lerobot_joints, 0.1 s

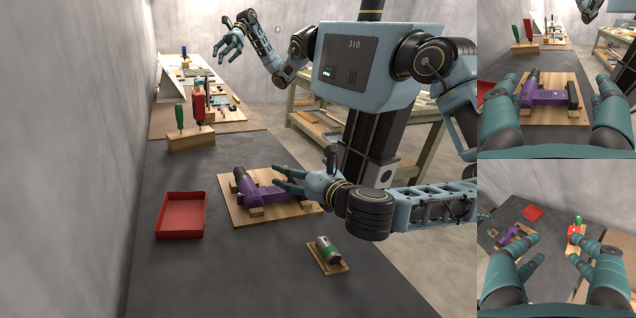R joints -24 44 73 131 -76 96 -97, 339 -396 354, 67 44 -60, 40 -89 -21, 43, tips 19 -31 130, 19 28 130, -19 28 130, -19 -28 130. L joints 2 48 -8 100 124 -88 3, 367 180 166, -17 -95 -24, -98 18 0, 112, tips 19 66 131, 19 -66 131, -19 -66 131, -19 66 131. Torso joints 783. Base. Camera 727 577 489, -37 -79 -49, -91 42 1
{"right_j1.pos": -23.8, "right_j2.pos": 44.3, "right_j3.pos": 73.2, "right_j4.pos": 131.1, "right_j5.pos": -76.2, "right_j6.pos": 96.1, "right_j7.pos": -96.9, "right_grip.pos": 38, "right_thumb_x.pos": 18.6, "right_thumb_y.pos": -31.1, "right_thumb_z.pos": 130.3, "right_index_x.pos": 18.6, "right_index_y.pos": 27.8, "right_index_z.pos": 130.2, "right_middle_x.pos": -18.6, "right_middle_y.pos": 27.8, "right_middle_z.pos": 130.2, "right_ring_x.pos": -18.6, "right_ring_y.pos": -27.8, "right_ring_z.pos": 130.2, "left_j1.pos": 1.7, "left_j2.pos": 48.2, "left_j3.pos": -8.3, "left_j4.pos": 99.9, "left_j5.pos": 123.9, "left_j6.pos": -88.1, "left_j7.pos": 2.9, "left_grip.pos": 100, "left_thumb_x.pos": 18.6, "left_thumb_y.pos": 66.1, "left_thumb_z.pos": 131.0, "left_index_x.pos": 18.6, "left_index_y.pos": -66.1, "left_index_z.pos": 131.0, "left_middle_x.pos": -18.6, "left_middle_y.pos": -66.1, "left_middle_z.pos": 131.0, "left_ring_x.pos": -18.6, "left_ring_y.pos": 66.1, "left_ring_z.pos": 131.0, "t1.pos": 783.1, "forward.pos": 0.0, "left.pos": 0.0, "turn_left.pos": 0.0}

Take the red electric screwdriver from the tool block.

{"right_j1.pos": -26.7, "right_j2.pos": 51.7, "right_j3.pos": 66.9, "right_j4.pos": 128.5, "right_j5.pos": -82.8, "right_j6.pos": 93.4, "right_j7.pos": -88.3, "right_grip.pos": 57, "right_thumb_x.pos": 18.6, "right_thumb_y.pos": -40.0, "right_thumb_z.pos": 130.9, "right_index_x.pos": 18.6, "right_index_y.pos": 39.6, "right_index_z.pos": 131.4, "right_middle_x.pos": -18.6, "right_middle_y.pos": 39.6, "right_middle_z.pos": 131.4, "right_ring_x.pos": -18.6, "right_ring_y.pos": -39.6, "right_ring_z.pos": 131.4, "left_j1.pos": 1.7, "left_j2.pos": 48.3, "left_j3.pos": -8.3, "left_j4.pos": 99.9, "left_j5.pos": 123.9, "left_j6.pos": -88.1, "left_j7.pos": 2.9, "left_grip.pos": 100, "left_thumb_x.pos": 18.6, "left_thumb_y.pos": 66.1, "left_thumb_z.pos": 131.0, "left_index_x.pos": 18.6, "left_index_y.pos": -66.2, "left_index_z.pos": 131.0, "left_middle_x.pos": -18.6, "left_middle_y.pos": -66.2, "left_middle_z.pos": 131.0, "left_ring_x.pos": -18.6, "left_ring_y.pos": 66.2, "left_ring_z.pos": 131.0, "t1.pos": 783.1, "forward.pos": -0.3, "left.pos": 0.0, "turn_left.pos": 0.0}
